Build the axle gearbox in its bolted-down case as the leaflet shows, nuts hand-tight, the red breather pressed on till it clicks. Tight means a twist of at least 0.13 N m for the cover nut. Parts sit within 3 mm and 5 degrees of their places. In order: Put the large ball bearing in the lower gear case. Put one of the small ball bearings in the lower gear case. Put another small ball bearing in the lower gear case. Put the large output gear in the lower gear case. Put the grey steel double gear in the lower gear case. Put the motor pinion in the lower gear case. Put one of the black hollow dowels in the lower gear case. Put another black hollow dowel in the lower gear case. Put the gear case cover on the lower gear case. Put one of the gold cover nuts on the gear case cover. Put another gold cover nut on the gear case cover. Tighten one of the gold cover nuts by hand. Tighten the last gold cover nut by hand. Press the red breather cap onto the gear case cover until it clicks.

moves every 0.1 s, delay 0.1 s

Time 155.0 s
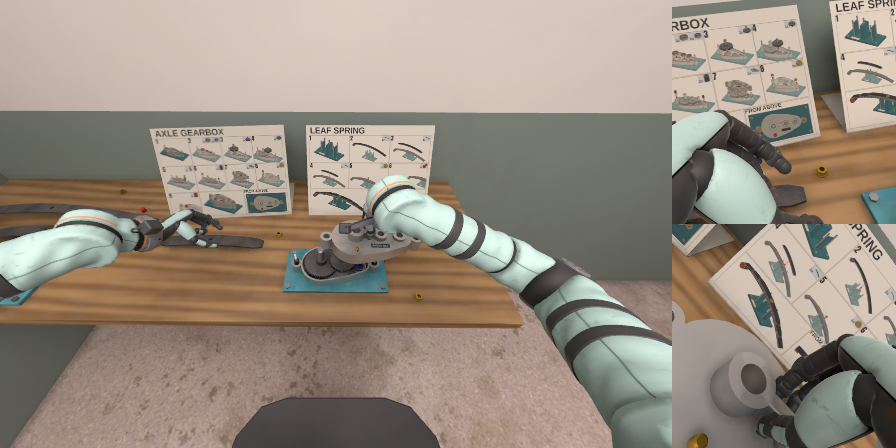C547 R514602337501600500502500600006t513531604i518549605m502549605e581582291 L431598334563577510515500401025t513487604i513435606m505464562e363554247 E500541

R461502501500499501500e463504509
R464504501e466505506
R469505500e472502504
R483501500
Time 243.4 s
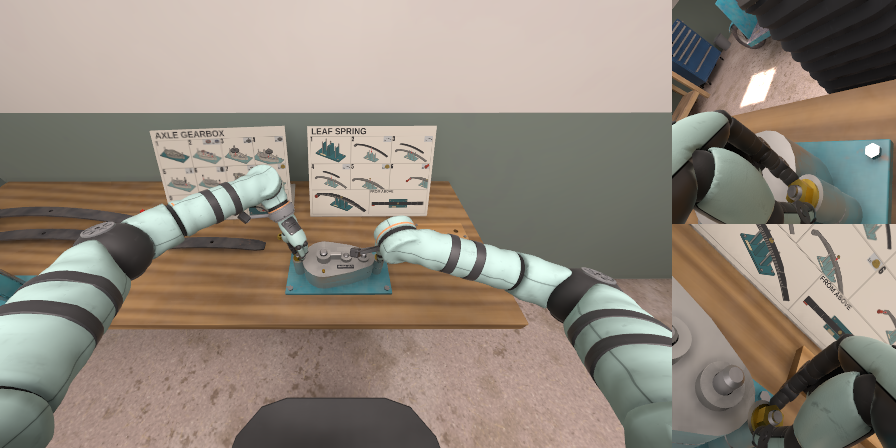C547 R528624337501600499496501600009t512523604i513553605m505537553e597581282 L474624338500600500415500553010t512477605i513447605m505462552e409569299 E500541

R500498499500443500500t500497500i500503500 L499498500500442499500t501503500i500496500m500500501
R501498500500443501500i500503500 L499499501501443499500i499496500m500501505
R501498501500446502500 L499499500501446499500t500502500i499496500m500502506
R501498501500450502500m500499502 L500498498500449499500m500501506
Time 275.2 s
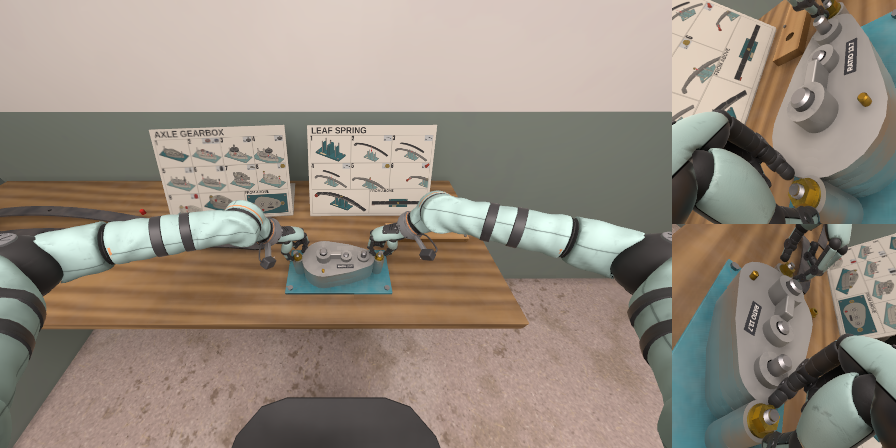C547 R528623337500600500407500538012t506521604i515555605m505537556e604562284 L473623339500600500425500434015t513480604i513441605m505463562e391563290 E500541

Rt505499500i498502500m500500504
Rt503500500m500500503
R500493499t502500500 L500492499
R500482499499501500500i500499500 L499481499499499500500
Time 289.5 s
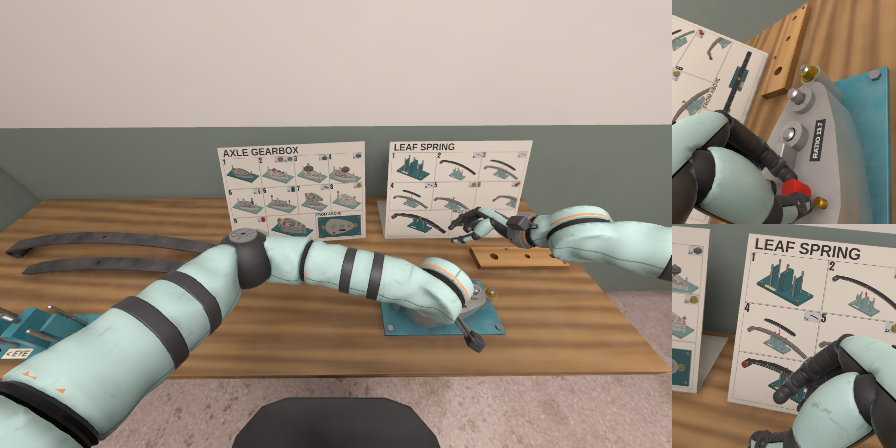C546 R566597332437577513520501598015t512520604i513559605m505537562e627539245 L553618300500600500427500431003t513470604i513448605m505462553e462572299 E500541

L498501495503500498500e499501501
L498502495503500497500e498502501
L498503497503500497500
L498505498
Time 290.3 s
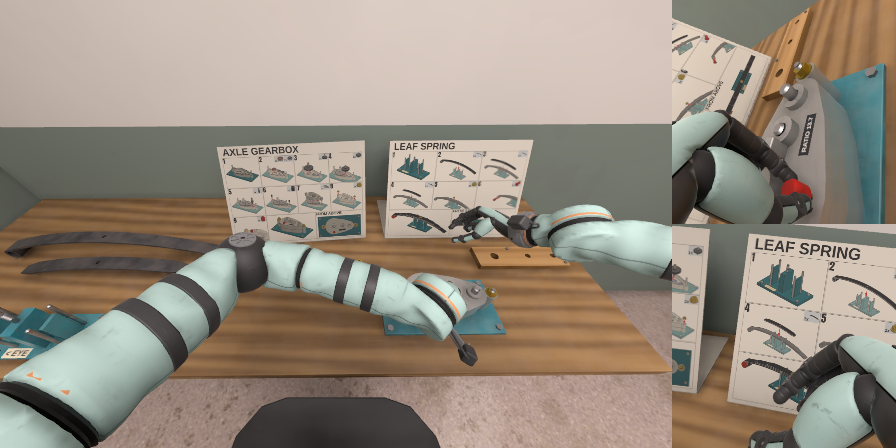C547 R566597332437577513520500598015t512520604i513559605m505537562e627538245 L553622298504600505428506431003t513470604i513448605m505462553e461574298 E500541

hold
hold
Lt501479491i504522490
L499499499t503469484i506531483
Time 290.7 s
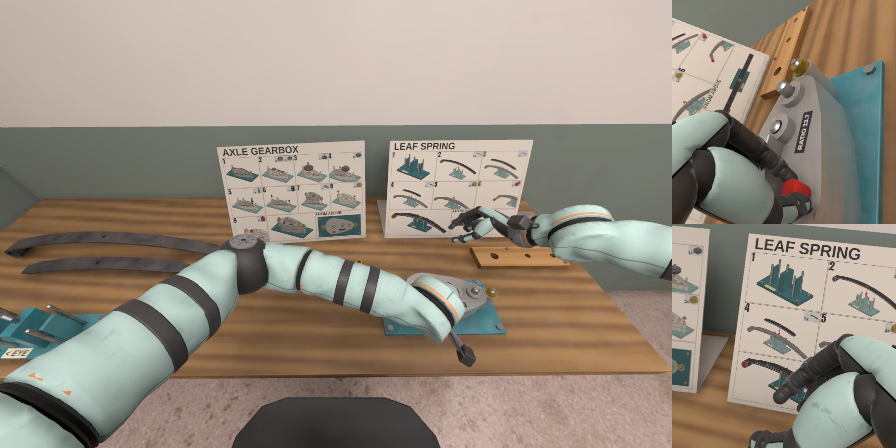C547 R566597332437577513520501598015t512520604i513559605m505537562e627538245 L553623298504600505428506431002t512470604i513448605m505462553e461575298 E500541

L499500499t504468483i506532482
L499500499i505532481
Lt508468482
L498500500
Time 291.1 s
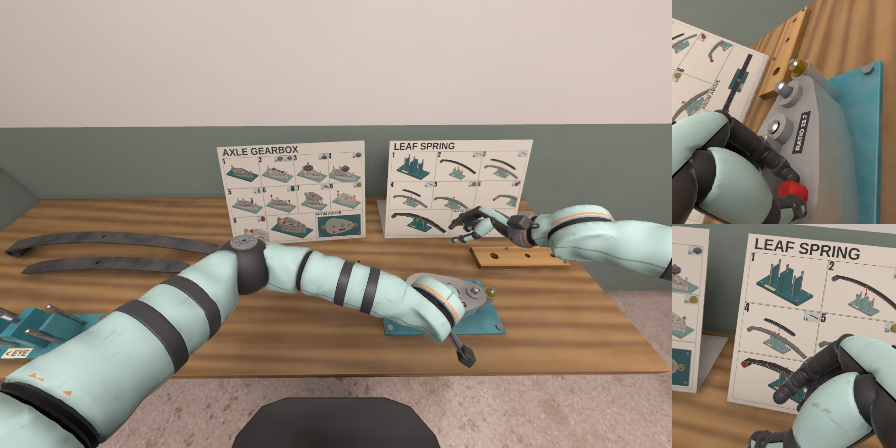C547 R566597332437577513520501598015t512520604i513559605m505537562e627538245 L553623298504600505427506431001t508469603i515450604m505462553e461575298 E500541

L498502500
L498503500t511468483i505530482
hold
L498502501t513469483
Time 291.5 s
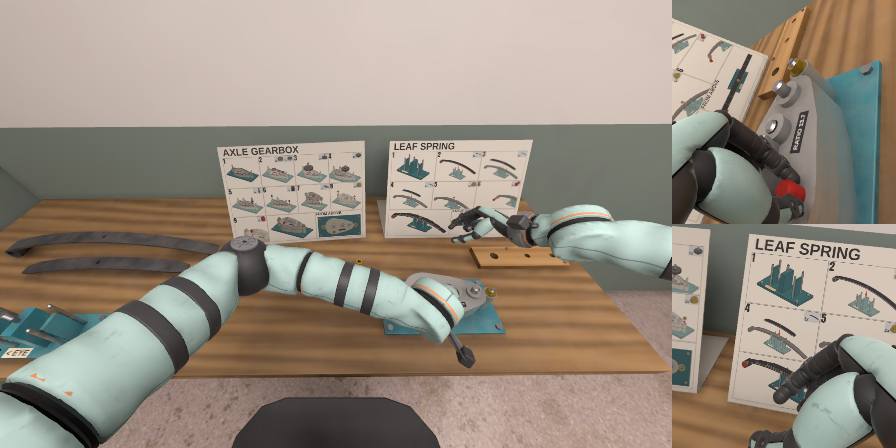C546 R566597332437577513520500598015t512520604i513559605m505537562e627538246 L553624298504600505427507431000t507469603i515450604m505462553e461575298 E500541

L497502501
hold
hold
L498502500
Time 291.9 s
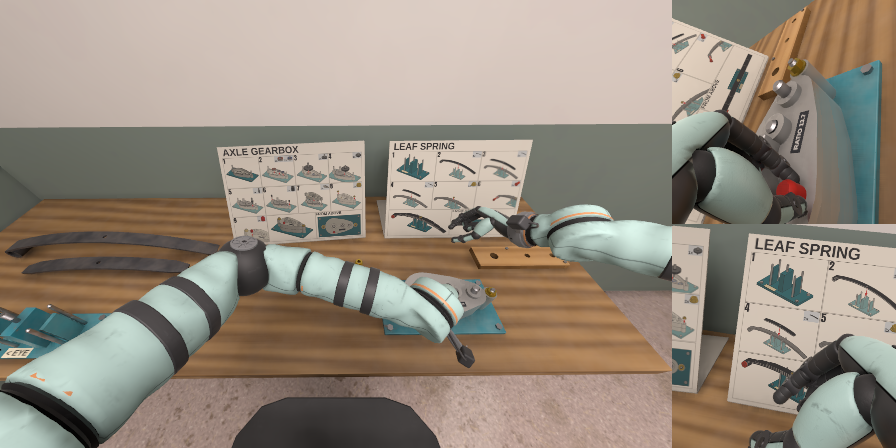C546 R566597332437577513520500598015t512520604i513559605m505537562e627538246 L553624298504600505427507432001t510469604i514450604m505462553e461575298 E500541

hold
Lt511468481
hold
hold
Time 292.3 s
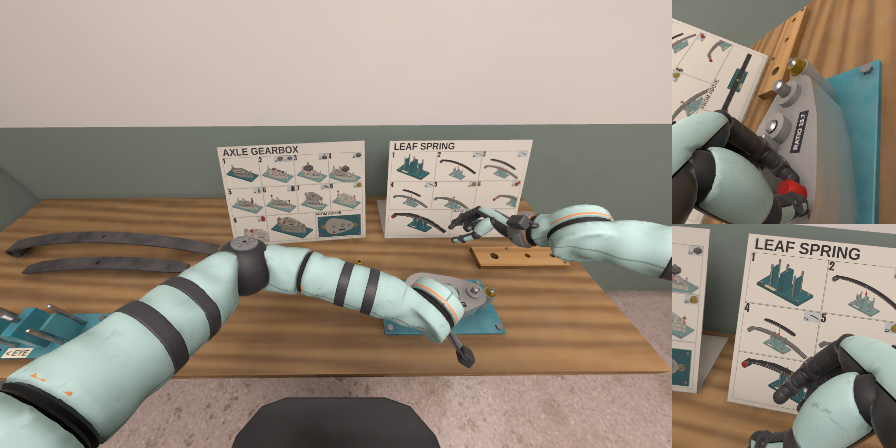C547 R566597332437577513520500598015t512520604i513559605m505537562e627538246 L553624298504600505427506432001t511469603i514450604m505462553e461575298 E500541

L498499500t509473487i504525487
L498496500t509478490i503521490
L498495500t508481492i503519492
L498494499t507483493i502517493
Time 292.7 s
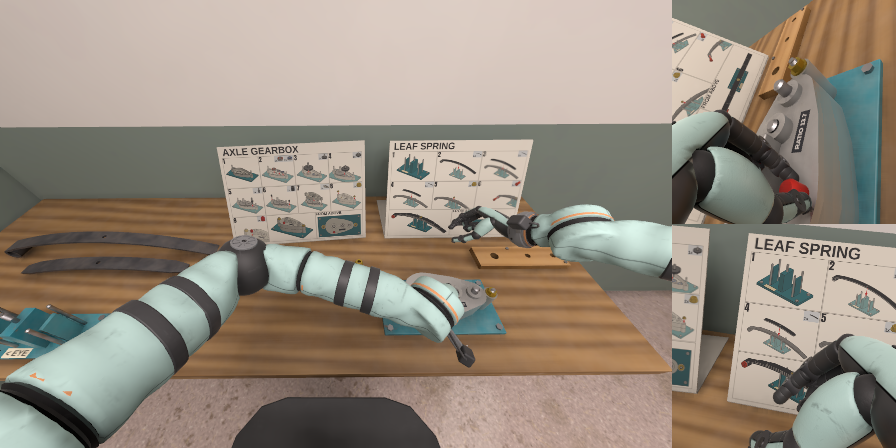C547 R566597332437577513520501598015t512520604i513559605m505537562e627538245 L553623298504600505427506432002t514470604i514449605m505462553e461575298 E500541

L498494499t505484494i502515494
Lt504485495i502514495
Lt501488496
Lt499488496i501513495
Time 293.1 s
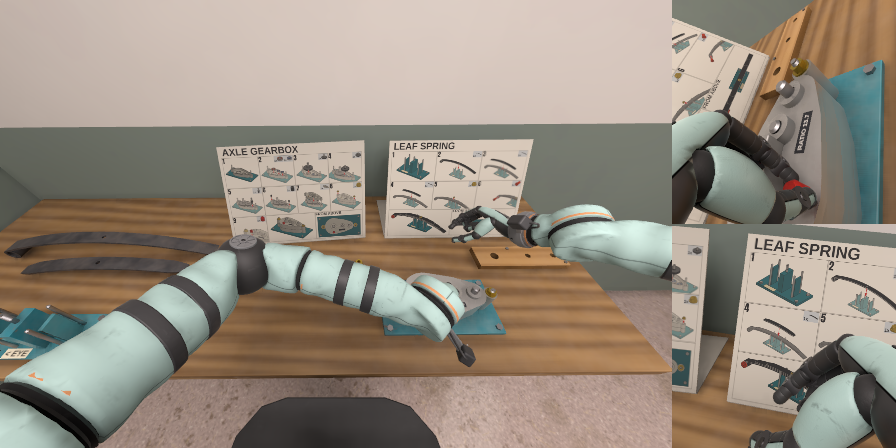C547 R566597332437577513520500598015t512520604i513559605m505537562e627538245 L552623298504600505427506431001t518469604i514448605m505462553e461575298 E500541

Lt499492497i501510496
L499496499500498500500t500497499i501504499
L498496499500496500500t500501500i501500500
L498496499500495500500t500501500i500499500
L499497498500495500500t500502500i500499500
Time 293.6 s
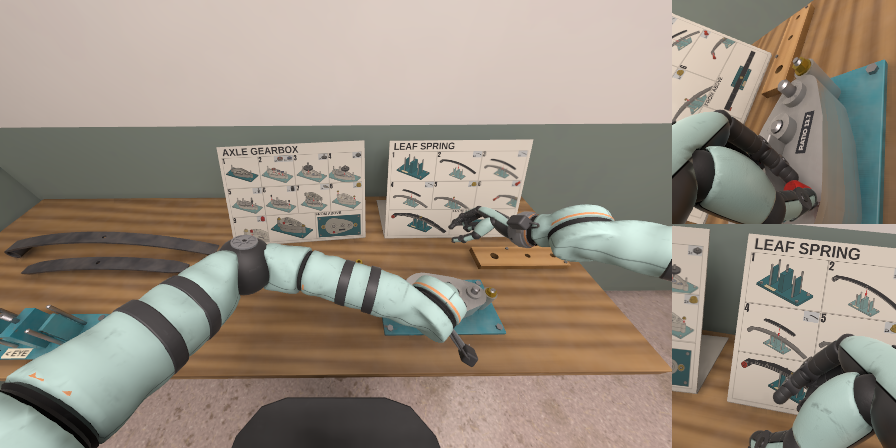C547 R566597332437577513520500598015t512520604i513559605m505537562e627538245 L552622298504600505430506429003t518470604i514446605m505462553e462575298 E500541

L499498499501495500500t500502500i500498500
L499499499501495499500t500503500i500497500
Lt500503500
L499498499500499500500t499505500i500499500m500501503
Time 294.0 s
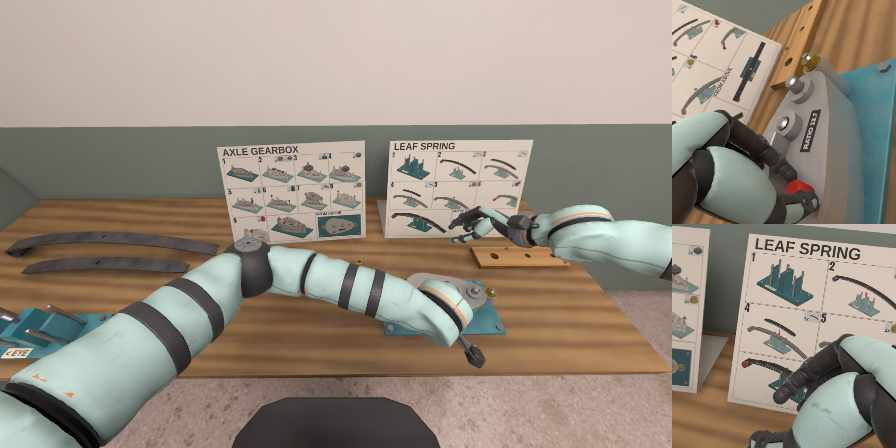C547 R566597332437577513520501598015t512520604i513559605m505537562e627538245 L553622298504600506435507424007t518473604i514443605m505462553e463576297 E500541

Lt497504500m500500505
Lt496503500i499501500m500500505
L499497499t496504500i499498500m500500505
L499488499t497509500i499492500m500501504
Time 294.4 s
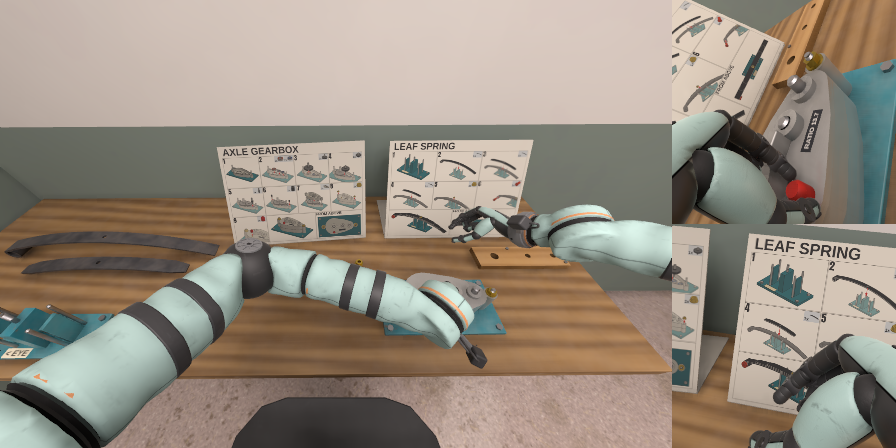C547 R566597332437577513520501598015t512520604i513559605m505537562e627538245 L553622298504600505436506424012t515477604i513443606m506463558e463576297 E500541

L496478500499499499500t499514500i500487500m500500502
L482474504497494496500i500489500m500500502e483491509
L465475509494489493500t500508500e466494512
L450481513493488492500
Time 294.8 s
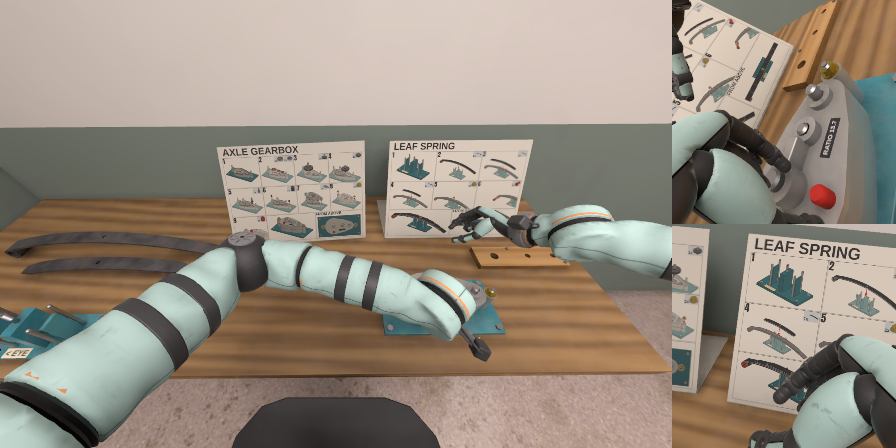C547 R566597332437577513520500598015t512520604i513559605m505537562e627538245 L547613300508600502441506420030t513490604i513431606m506463561e455573301 E500541

L440487515494488492500
L437490516495488492500
L437491515495489493500
L437492515495489493500
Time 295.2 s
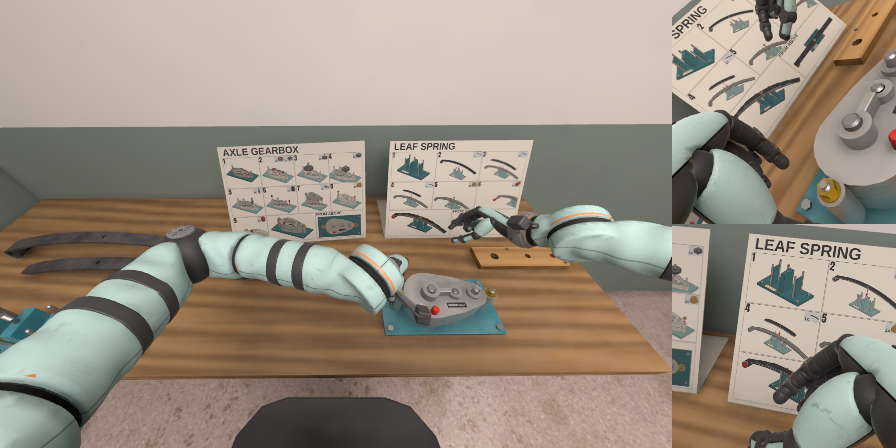C547 R567597332437577513520501598015t512520604i513559605m505537562e628538245 L523608307521598496457505410033t513492604i513430606m506463562e427575302 E500541

L437493515495489492500
L437493515496489492500
L437493515497489492500
L437493516497489492500
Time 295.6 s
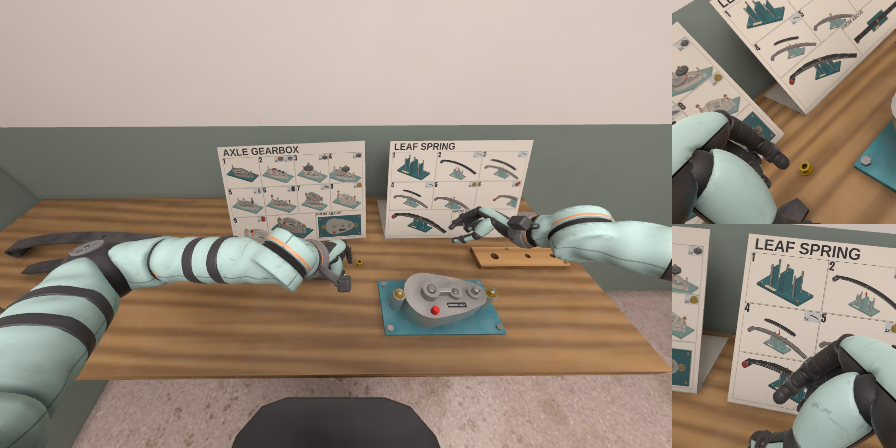C547 R567597332437577513520500598015t512520604i513559605m505537562e628538245 L497605315534594494473503404033t513492604i513430606m506463562e397574292 E500541

L437493515497489492500e444482458
L437493515498489491500e451477455
L438493515499489491500
L438493515499489491500
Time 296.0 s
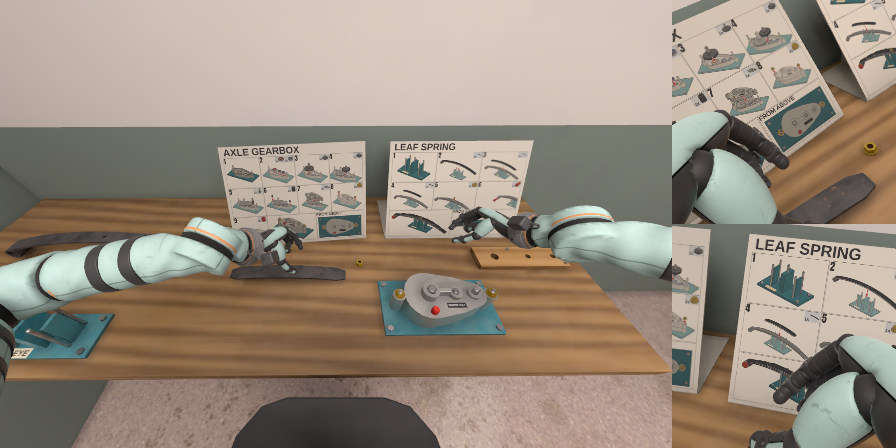C547 R567597332437577513520500598015t512520604i513559605m505537562e628538245 L470602323547588497490502401033t513492604i513430606m506463562e375564272 E500541

L439493514499489491500
L440493514500490491500
L442493514500490491500
L451493512500491493500
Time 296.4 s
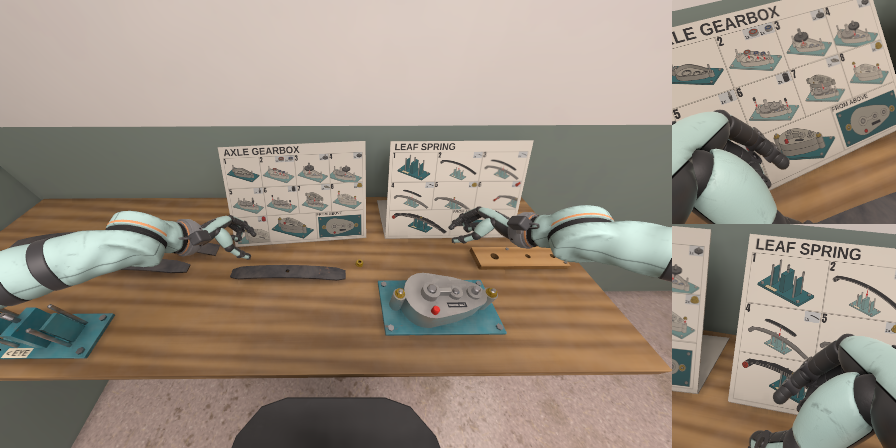C546 R567597332437577513520500598015t512520604i513559605m505537562e628538245 L444599331559581504506500400033t513492604i513430606m506463562e364551255 E500541

L462495509501493495500
L479497505501496497500
hold
hold
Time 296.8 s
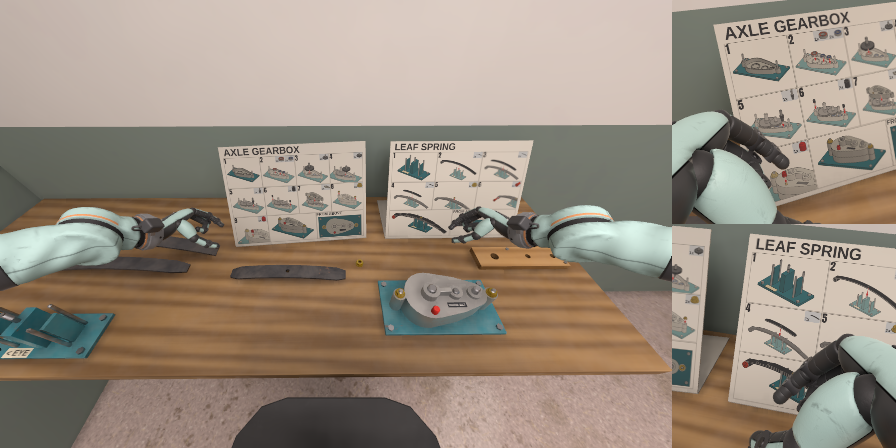C546 R567597332437577513520500598015t512520604i513559605m505537562e628538246 L430597335564577509514500401033t513492604i513430606m506463562e363546250 E500541

hold
hold
hold
L502499498
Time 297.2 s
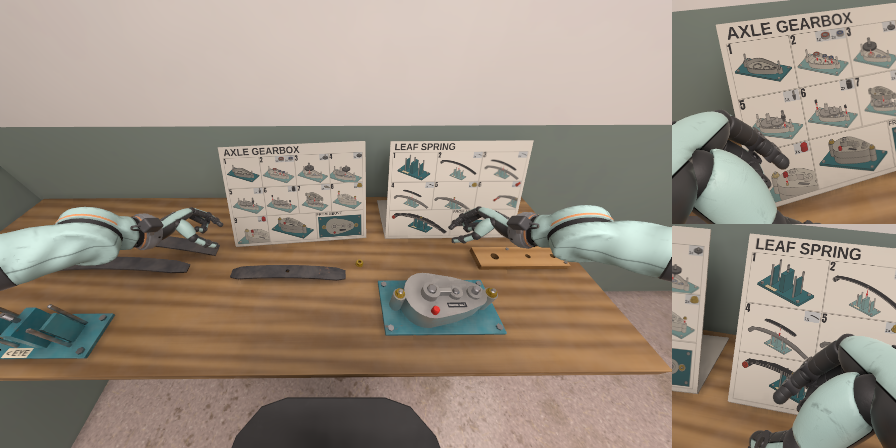C546 R567597332437577513520500598015t512520604i513559605m505537562e628538245 L430597335563577509515500401033t513492604i513430606m506463562e363546250 E500541

hold
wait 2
L500499498
hold
hold
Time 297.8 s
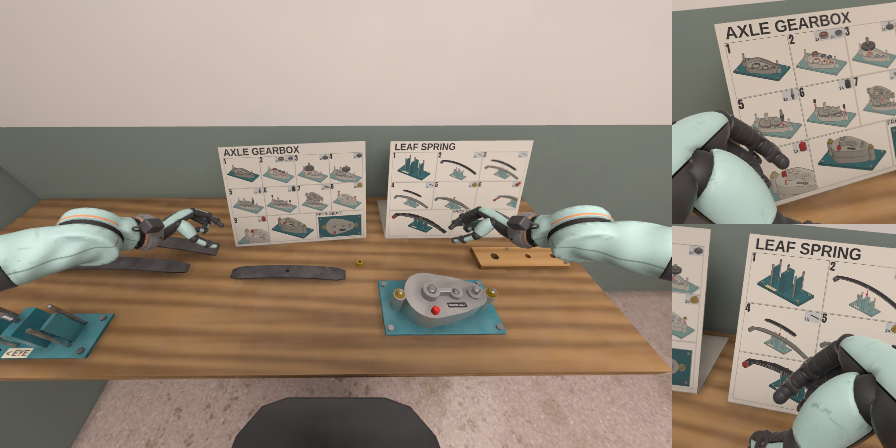C547 R567597332437577513520500598015t512520604i513559605m505537562e628538245 L431598335563577509515500401033t513492604i513430606m506463562e363546250 E500541

hold
hold
hold
hold
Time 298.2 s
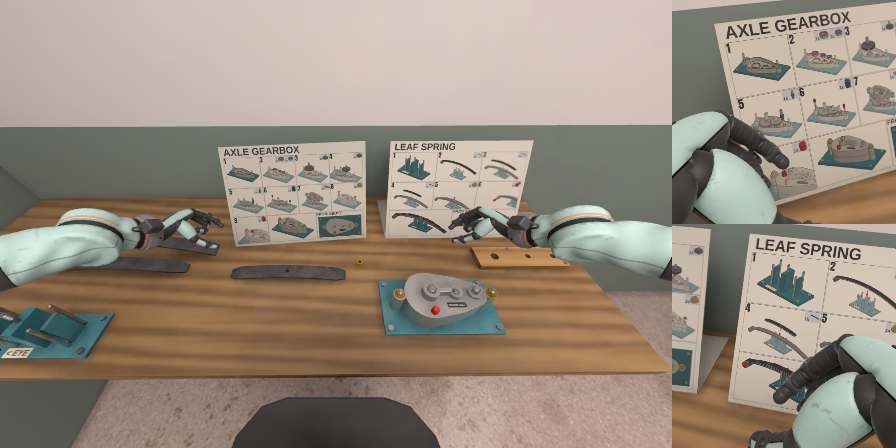C546 R567597332437577513520500598015t512520604i513559605m505537562e628538245 L431597335563577509515500401033t513492604i513430606m506463562e363546250 E500541

hold
hold
hold
hold
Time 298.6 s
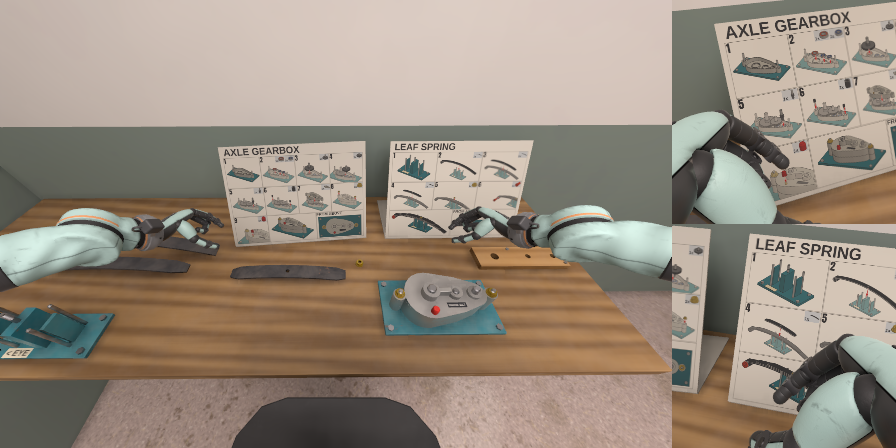C546 R567597332437577513520500598015t512520604i513559605m505537562e628538245 L431597335563577509515500401033t513492604i513430606m506463562e363546250 E500541

done
